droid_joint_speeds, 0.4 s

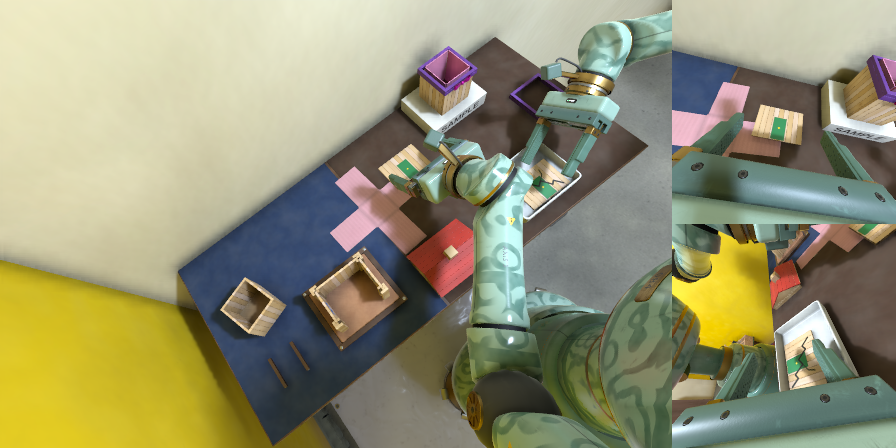R joints 33 46 -64 77 -77 76 -92, 349 -171 62, -24 85 -47, 82 -8 -56, 76. L joints 22 0 -51 80 -5 -68 -107, 518 -19 71, 75 -8 -65, -11 -99 0, 107. Torso joints 416. Base. Camera 284 262 712, 37 -12 -92, -67 -72 -17

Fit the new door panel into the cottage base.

[0.11, 0.14, 0.03, 0.08, 0.03, 0.17, 0.05, 0.31, 0.25, -0.12, -0.09, -0.71, -0.14, 0.49, 0.10, 0.05, 0.000, 0.000, 0.000, 0.000]
